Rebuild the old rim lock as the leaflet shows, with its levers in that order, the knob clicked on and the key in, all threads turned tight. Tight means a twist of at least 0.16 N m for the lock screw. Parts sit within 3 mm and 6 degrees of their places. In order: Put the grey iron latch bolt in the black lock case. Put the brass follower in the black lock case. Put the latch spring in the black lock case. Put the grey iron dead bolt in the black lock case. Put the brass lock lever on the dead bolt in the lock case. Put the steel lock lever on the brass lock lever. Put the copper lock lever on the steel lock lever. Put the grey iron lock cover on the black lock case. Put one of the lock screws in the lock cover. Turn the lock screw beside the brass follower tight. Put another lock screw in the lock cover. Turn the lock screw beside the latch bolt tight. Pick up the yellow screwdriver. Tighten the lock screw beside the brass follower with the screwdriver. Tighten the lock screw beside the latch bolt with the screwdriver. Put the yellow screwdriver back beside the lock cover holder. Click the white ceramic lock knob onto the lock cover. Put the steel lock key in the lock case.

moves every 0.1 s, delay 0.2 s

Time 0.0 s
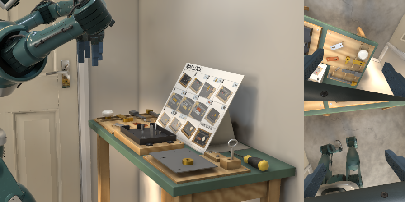C511 R446544655500600499550500414110e459502582 L442546721501600501448500586110e386501770

hold
B501499499
B503495498
B506489496
B509483494
B512477491
B515473489
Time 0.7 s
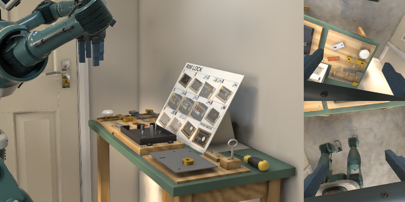C511 R448544653500600499550500413110e462502578 L445546719501600500449500586110e391501768

B517469488
B518466487
B519464486
B520463485
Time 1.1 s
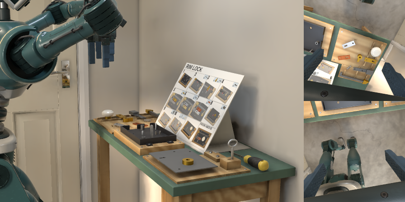C511 R460544643500600499547500412110e472502567 L458546710501600500452500588110e406501759

B521462484
B520462485
B519464486
B518466487
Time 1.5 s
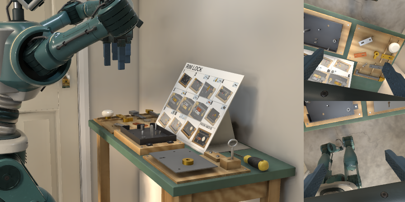C511 R474544629500600499543500410110e483502553 L476546696501600500456500590110e426501747

B517469487
B515472489
B513476490
B510482493
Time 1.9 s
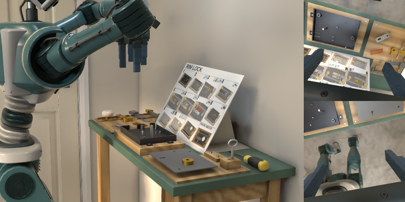C511 R486544616500600500539500408110e492502541 L490546683500600500459500591110e442501737

B507487495
B504493497
hold
hold
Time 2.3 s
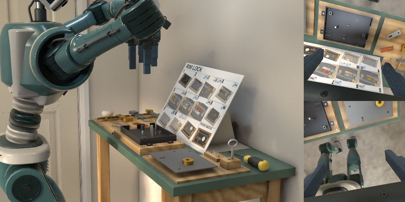C511 R492544609500600500538500407110e495502535 L498546676500600501461500592110e449501732

hold
hold
hold
hold
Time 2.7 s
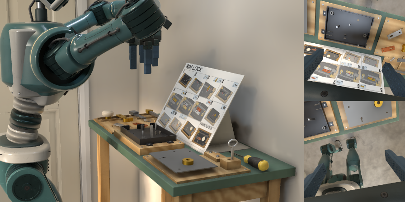C511 R492544610500600499538500407110e495502535 L498546676501600500461500592110e449501732

hold
R509499496500500500495 L501498510500491500500
R518498490500500500481 L501497522500482500487
R528503485 L502499535500476500500
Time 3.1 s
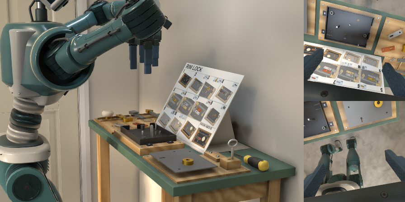C511 R493544609500600499538500407110e495502535 L498546677501600501457500590110e448501733

R534509482500500500469 L503502544500475500482
R538518481 L504504550500475500500
R538525481500499500460 L503506553500475500489
R536532482500499499500 L503509553500476500500e480506518
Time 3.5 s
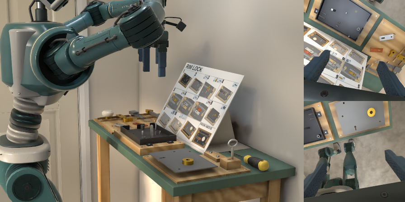C511 R507547602499600500538500407101e494509529 L499546694501600500429500570087e441503740

R532537484500500499470 L503512552500477500491e482506515
R527542486500500499500 L503514552501478500500
R523545488500500499481e497513494 L503517551500478500491
R518547491 L503520549500479500500
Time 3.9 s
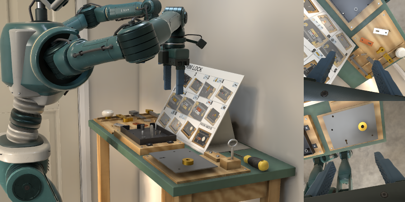C511 R520562594499600500538500408065e492518525 L501551716501600500409500542069e433506748

R515549493500500500495 L503523549500479501492
R511550495 L503526547501479501500
R509550496 L503529544501480500491
R506549497501500499500 L502533542501481499500
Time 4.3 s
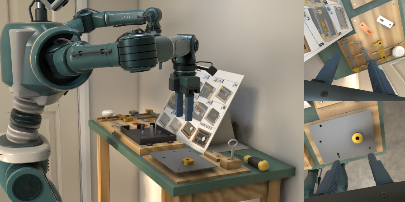C511 R527585591499600499538500408051e493523524 L503561738500600500400500509048e430512752

R504545498 L502536539500482500492
R502536499 L502540534500483500500
R501526500 L502543530501484500494
R500514500 L501547526501485500500e502518501
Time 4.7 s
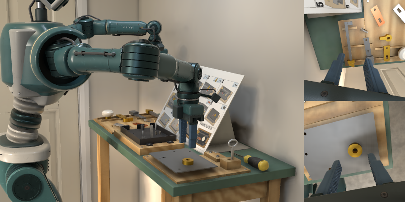C511 R529601590500600500539500408051e494528525 L504574752500600499401500486036e429519754

Re501497501 L501548520500487500500e505516499
L501548514500489500500e506518498
L501546509500491499500
L500538505501494499500
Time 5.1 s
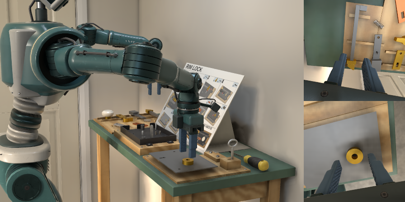C511 R529605590500600500538500408051e495528525 L505597762499600500406499466030e432526754

L500527502501496500500
L500514500
hold
hold
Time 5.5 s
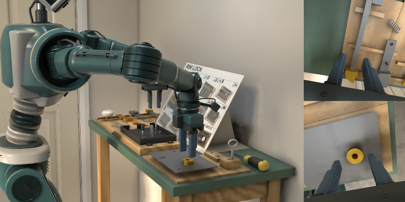C511 R529605590500600500538500408051e494529525 L505606762499600500408500461030e433532753

hold
L499504500500500499500
L498509499499499499500
L497511499
L498511499500499500500
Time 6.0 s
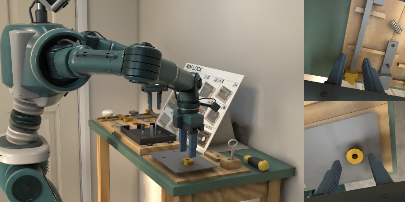C511 R529605590500600500538500408051e494529525 L504608762500600500408500461030e433533753

L499511500
L500511500
L500507500
hold
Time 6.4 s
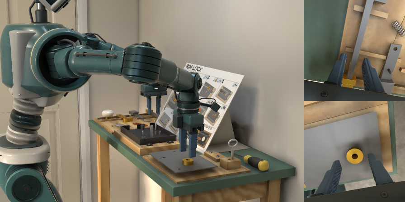C511 R529605590500600500538500408051e494529525 L504613762500600500408500460030e433535753

L500500500
L500500500500500500470
hold
hold
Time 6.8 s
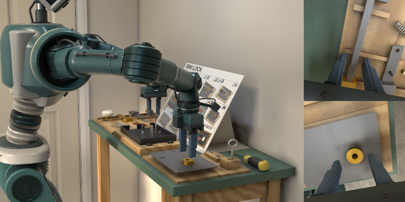C511 R529605590500600500538500408051e494529525 L504613762500600500408500460022e433535753

hold
hold
hold
hold
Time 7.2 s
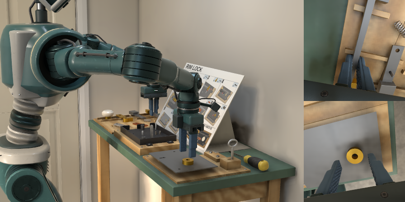C511 R529605590500600500538500408051e494529525 L504613762500600500408500460010e433535753

hold
L500488500
L500475500
L500460498
L498452494
L496447489
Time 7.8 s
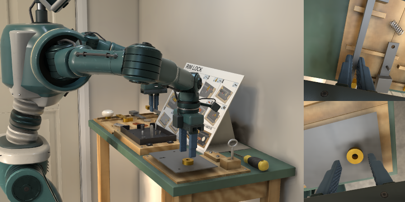C511 R529605590500600500538500408051e494529525 L504605762500600500408500460010e431531754

L494449483
L494454473
L494461463e492480500
L494471455e496481498
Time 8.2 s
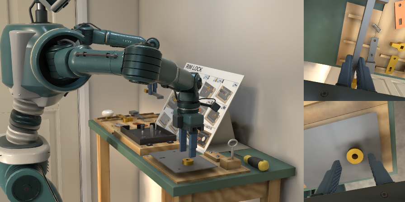C511 R529605590500600500538500408051e494529525 L502584755501600500408501460010e426522755

L495479450499501500500
L497488447
L499494446
L500500446
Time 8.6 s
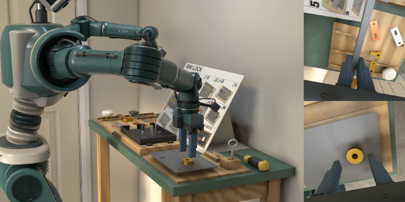C511 R529605590500600500538500408051e495529525 L499575735501600500408501461010e426516754

L501503445
L502508446e523495486
L502512447
L503516449500501500500
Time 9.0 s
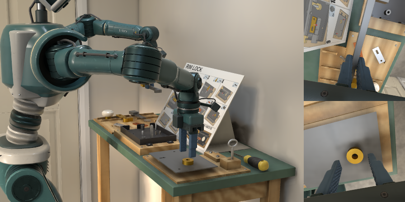C511 R529605590500600500538500408051e495529525 L499576712501600500408501461010e434514750

L504520450
L505527453
L505532458
L504537468
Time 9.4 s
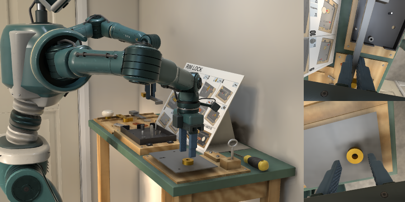C511 R529605590500600500538500408051e494529525 L500585691500600500408500461010e446516741

L502539478e518518486
L501535488e512514490
L500525495
L500513499
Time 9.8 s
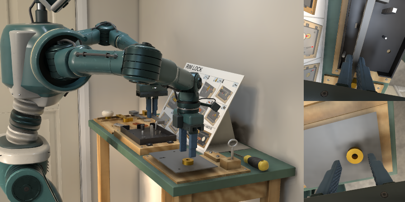C511 R529605590500600500538500408051e495529525 L501601681500600500408500461010e454523735

L500504500
hold
hold
hold
L502499500
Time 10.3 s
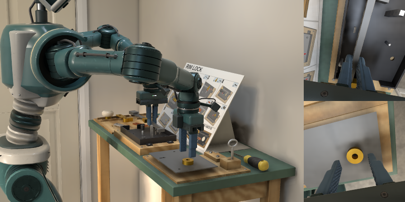C511 R529605590500600500538500408051e494529525 L501604681501600500408501461010e455525734

L503500500500499500500
L502502499
L500504499
L500505500
L500505500
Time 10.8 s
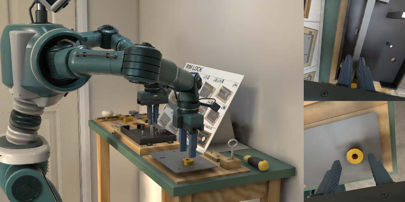C511 R529605590500600500538500408051e494529525 L502605681500600500408500461010e455526734

L500505500
L500504500
L500504501
L500505501
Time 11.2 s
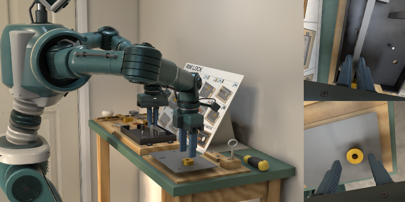C511 R529605590500600500538500408051e494529525 L502608681501600500408501461010e456527734

L499505501
L499505501
L500505500
L500505500
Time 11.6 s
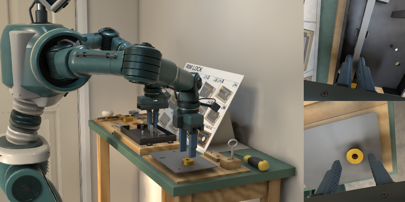C511 R529605590500600500538500408051e494529525 L502610681501600500408501461010e456528734

L500499500
hold
hold
hold
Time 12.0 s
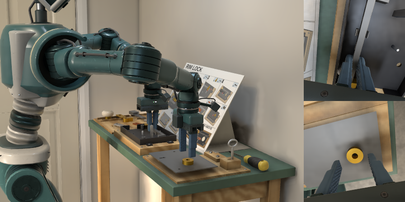C511 R529605590500600500538500408051e494529525 L502610681501600500408501460010e456528734

hold
hold
L500500500500500500510
L500500500500500500505
hold
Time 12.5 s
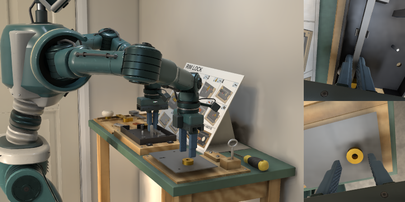C511 R529605590500600500538500408051e494529525 L502610681501600500408501461011e456528734

hold
hold
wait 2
L500489500
L499479501500498500500
